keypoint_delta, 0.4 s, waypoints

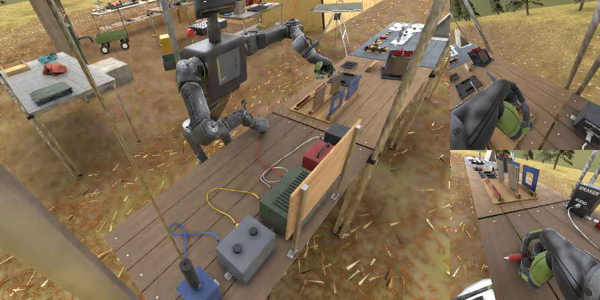R 119 811 1104, 2 88 48, 100 0 -4, 0, tips 17 37 106, 25 52 107, 7 43 69, -10 40 61, -21 39 55. L 460 559 1145, 12 88 -45, -96 0 -27, 10, tips 17 -29 106, 17 -65 108, 6 -44 74, -10 -40 66, -22 -40 59. Base. Camera 827, -7 65 76, 99 11 0

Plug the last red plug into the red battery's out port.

R500445500494500501503500501t501505498i495497498m500500495r500501497l500501497 L500500500496500499504500502t500501501i500500500m500500501r500500500l500500499 B500500500
